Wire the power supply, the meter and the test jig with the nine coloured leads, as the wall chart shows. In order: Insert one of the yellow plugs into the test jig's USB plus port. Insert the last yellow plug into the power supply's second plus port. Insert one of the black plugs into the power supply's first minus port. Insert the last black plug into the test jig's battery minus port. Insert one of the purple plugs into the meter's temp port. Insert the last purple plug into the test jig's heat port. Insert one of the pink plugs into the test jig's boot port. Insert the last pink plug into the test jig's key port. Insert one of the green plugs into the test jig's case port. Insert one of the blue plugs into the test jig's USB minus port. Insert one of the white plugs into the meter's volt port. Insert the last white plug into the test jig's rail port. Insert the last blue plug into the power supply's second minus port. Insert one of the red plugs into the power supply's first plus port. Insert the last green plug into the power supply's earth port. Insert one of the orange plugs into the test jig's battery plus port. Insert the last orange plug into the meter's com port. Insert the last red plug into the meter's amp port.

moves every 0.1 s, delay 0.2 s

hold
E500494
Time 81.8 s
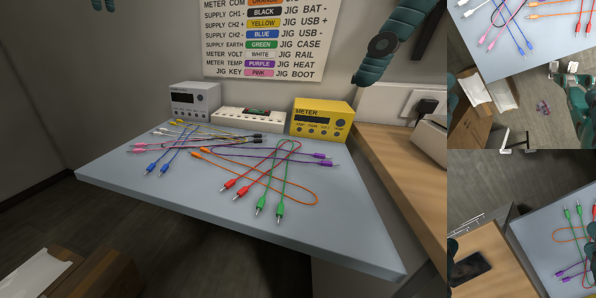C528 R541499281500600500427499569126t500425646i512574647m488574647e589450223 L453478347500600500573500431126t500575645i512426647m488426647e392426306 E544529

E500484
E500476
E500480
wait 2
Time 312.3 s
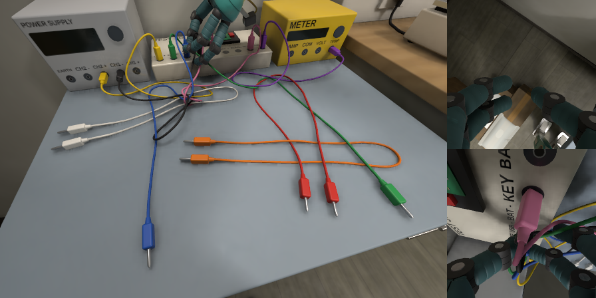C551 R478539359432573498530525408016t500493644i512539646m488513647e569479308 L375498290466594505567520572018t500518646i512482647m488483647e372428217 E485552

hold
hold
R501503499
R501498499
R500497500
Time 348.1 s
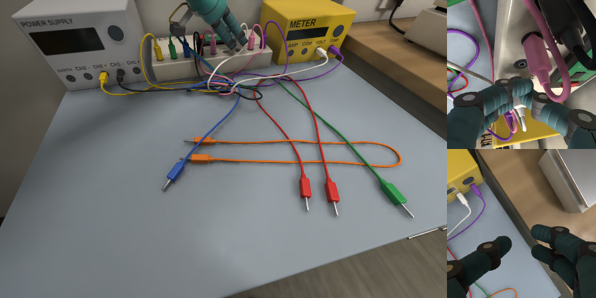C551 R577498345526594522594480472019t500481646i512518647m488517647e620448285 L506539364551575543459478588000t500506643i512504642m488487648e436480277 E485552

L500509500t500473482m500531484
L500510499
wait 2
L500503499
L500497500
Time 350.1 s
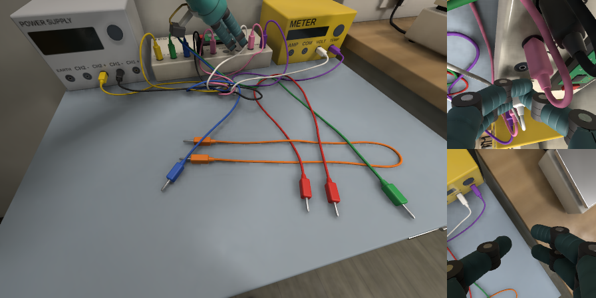C551 R577498345526594522594481472019t500481646i512518647m488517647e620448285 L506540364550575542459478588000t500507643i512501642m488486648e436480277 E485552

Lt500507501
Lt500502500m500499500
Lt500499500i500496501
hold
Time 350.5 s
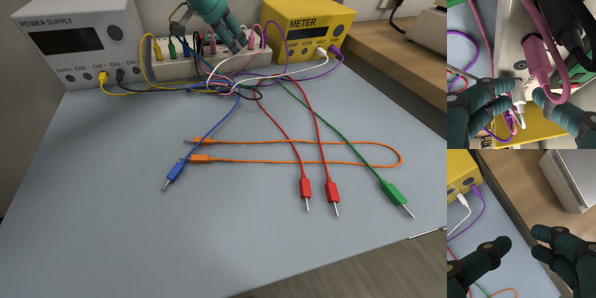C551 R577498345526594522594481472019t500481646i512518647m488517647e620448285 L506539364551575542459478588018t500520646i512486646m488482646e436480277 E485552

Li500495501
Li500494501
L499501499i500494502
L497492497i500494502
L494478494i500494502
L491459493i500498500
L491444492i500502500
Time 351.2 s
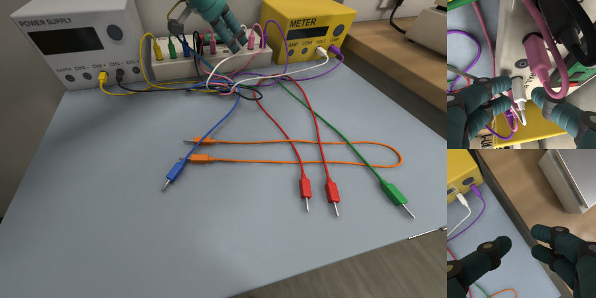C551 R577498345526594522594481472019t500481646i512518647m488517647e620448285 L505537363550575542459478588019t500518645i512481647m488482647e435479277 E485552

L492436493499500500500i500503499
L493435493496500500500
L483446485490498502500
L469460475483496503500
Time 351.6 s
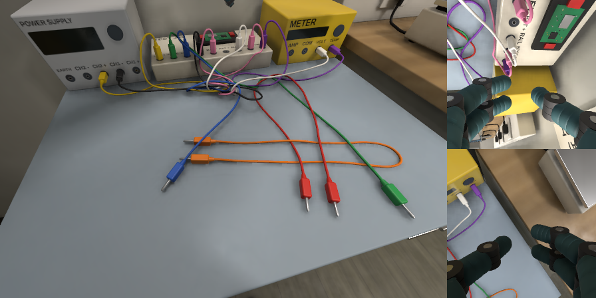C551 R577498345526594522594481472019t500481646i512518647m488517647e620448285 L501513360550576542458479588019t500518646i512482647m488482647e424465278 E485552

L458477466479494504500
L453488462478494505500
L451496461478494506500
L451498461478494507500
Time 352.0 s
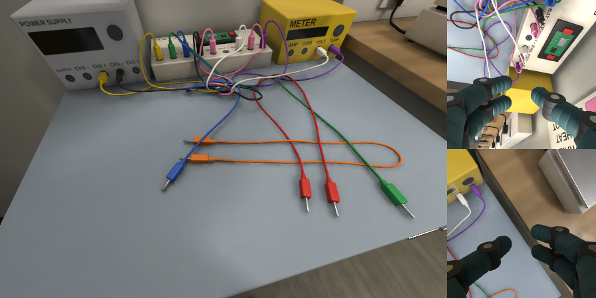C551 R577498345526594522594481472019t500481646i512518647m488517647e620448285 L487499348543587526452498588019t500518646i512482646m488482647e416452275 E485552

L451500461479494507500
L451500460479493507500
L451501460479493508500
L450502460480493509500
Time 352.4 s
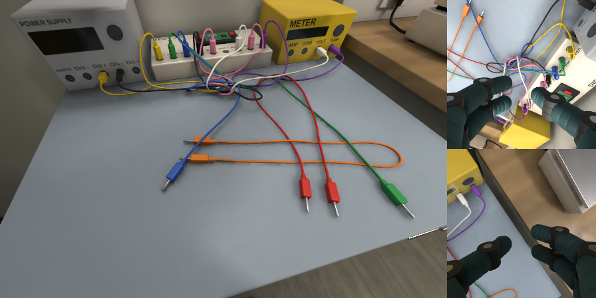C551 R577498345526594522594481472019t500481646i512518647m488517647e620448285 L465498331533594502443518580019t500518646i512482646m488482647e404447269 E485552

L450503460481493509500
L450506460481493510500
L451511461481494510500
L452517462482494510500
